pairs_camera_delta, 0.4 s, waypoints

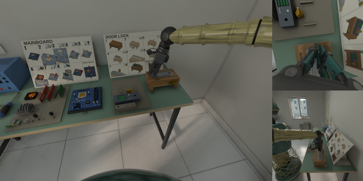R 109 -120 769, -26 68 69, 20 -66 72, 8. Camera 1342, 0 -74 -68

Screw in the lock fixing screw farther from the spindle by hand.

position x=+5 y=-6 z=+7 rotation rx=-0.2 ry=+31.8 rz=+28.5 grip=-8
